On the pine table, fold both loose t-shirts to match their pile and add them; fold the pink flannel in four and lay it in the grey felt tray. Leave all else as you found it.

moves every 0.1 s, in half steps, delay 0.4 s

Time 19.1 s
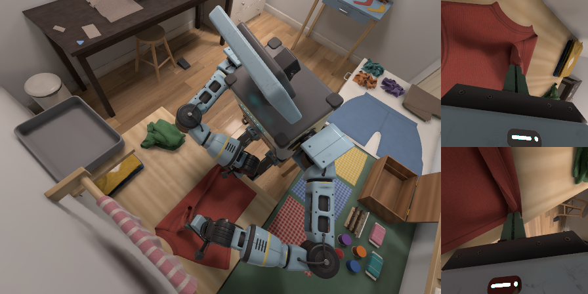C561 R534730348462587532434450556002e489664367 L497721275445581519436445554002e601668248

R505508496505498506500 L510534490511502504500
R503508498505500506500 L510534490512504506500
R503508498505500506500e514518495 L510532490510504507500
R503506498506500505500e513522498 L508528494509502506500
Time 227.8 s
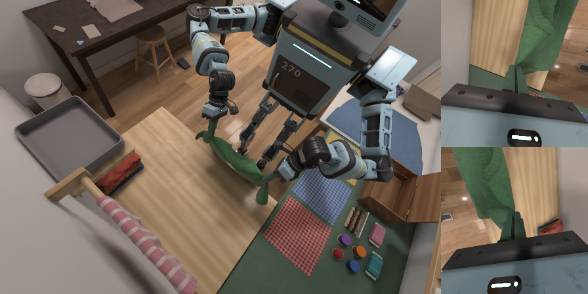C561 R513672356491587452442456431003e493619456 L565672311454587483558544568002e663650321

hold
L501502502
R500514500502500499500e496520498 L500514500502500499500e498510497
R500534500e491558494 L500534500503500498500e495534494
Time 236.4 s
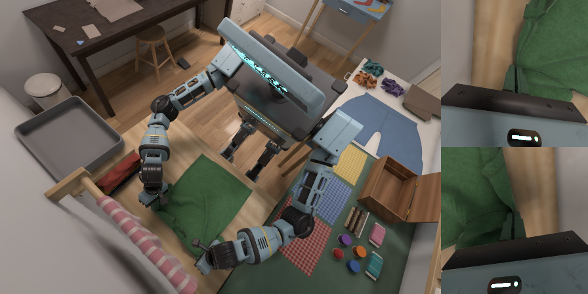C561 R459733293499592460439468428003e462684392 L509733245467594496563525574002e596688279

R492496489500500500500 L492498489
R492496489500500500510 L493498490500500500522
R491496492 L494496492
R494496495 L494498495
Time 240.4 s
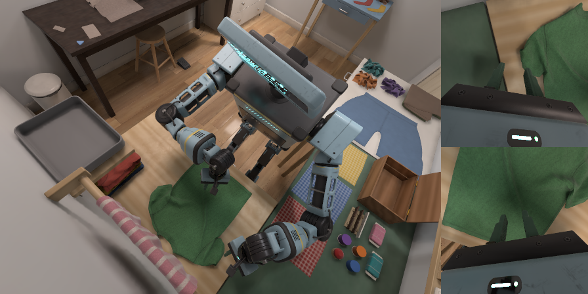C561 R522716315488598485401488499032e472674373 L541716244476594477452509587042e622694276

R602504498506526491500e569494452 L529506508506464501500
R600504496507526492500e567490456 L528502507506466501500e520500500
R592504495507524492500e568500464 L528504507506470501500e524488492
R585504496506520491500 L522502506504472502500e526484491
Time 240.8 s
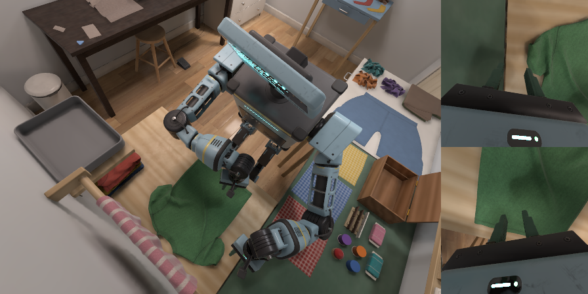C561 R543717315493599492402494518032e486672361 L547717245481595475430505572045e625697278

R569502498504516492500 L519504505504476502500e520488493
R552502498504512495500 L514502505503482500500e514492495
R529500498502508499500 L508502501503490500500e506496498
hold
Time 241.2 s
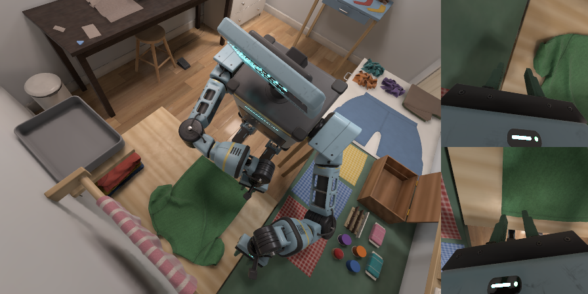C561 R564718314497600498407498536032e500671353 L553718247486596475415502552045e630696277

L500500500
hold
hold
hold
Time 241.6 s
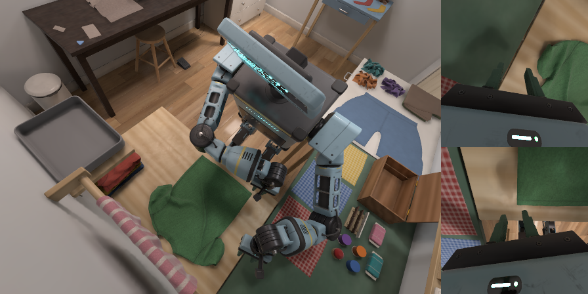C561 R573718314499600500410499543032e506672351 L555718248488596475409500542045e631695277

B499502496
B498508484
B498517468
B498524454
B497529445
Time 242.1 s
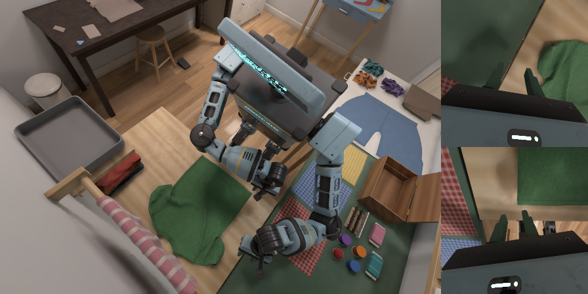C561 R573718314499600500410500543032e506672352 L555718248488596475409500543045e631695276

B497530442
B497527446
B497522456
B498514472
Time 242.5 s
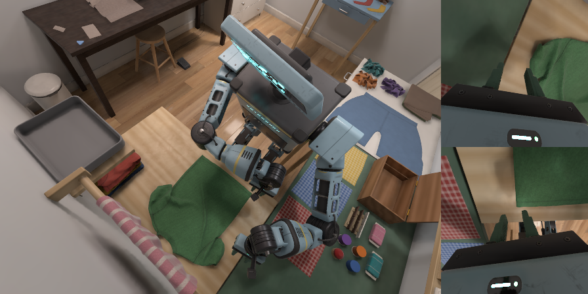C561 R570718312500600500415500552032e508672357 L546718248486596477414500552045e623695267

B500506488
hold
hold
hold
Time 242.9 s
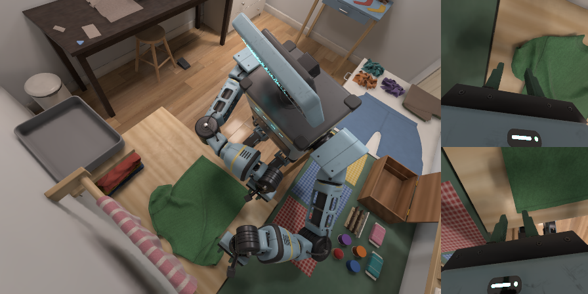C561 R566718309499600500423500564032e511672363 L533718249482596479423500564045e613695258

hold
hold
hold
R499518506500500500497 L498516497
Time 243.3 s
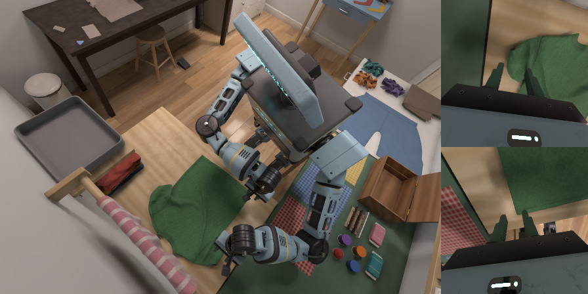C561 R565718309500600500424500565032e511672363 L531718249482596479424500565045e612695257

R499536508 L497534492
R497552512 L494548489
R495556514 L493552488
R497554512 L494548489
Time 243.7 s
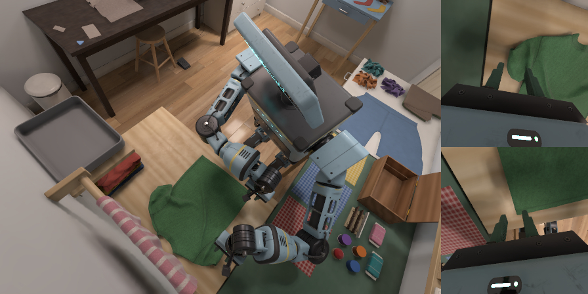C561 R566718309499600500424500565031e511673363 L531718249482596479424500565045e613695258

R499544508499500498500 L497542492
R498532504499500498497 L498530497
R500522503 L499522498
R500514500 L500514500
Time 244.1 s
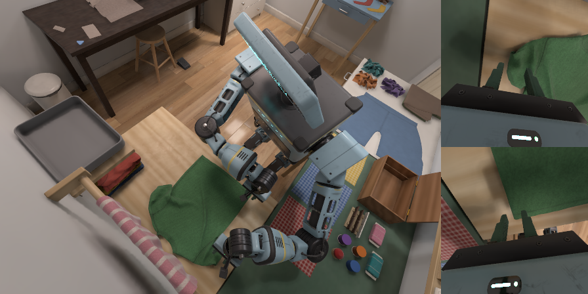C561 R565729312499600500424499565029e510679366 L530729247482596479424500565045e614698259

R500510500500500500496 L500510500500500500493
R500506500 L498506501
R500506500500500500496 L497504502499500498486
R498506501 L498504504
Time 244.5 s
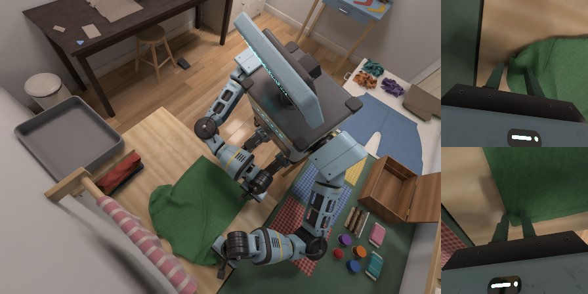C561 R565736313500600500424500565026e510682367 L530735246482596479424500565045e615700260

R497506502500500500494 L498506504500500500492
R495506504 L495506506
R495506504502500499497 L492506506500500497492
R494506505 L490506507
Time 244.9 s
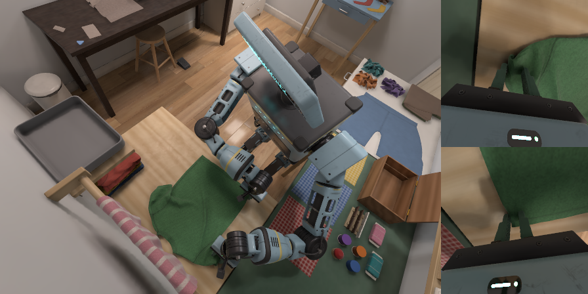C561 R565736313500600500424500565019e510682367 L529735247482596479424500565030e614700261

R494506505500500500497 L492506506500500500495
R492506506 L493506508
R494506505 L495506506500500500495
L494506505
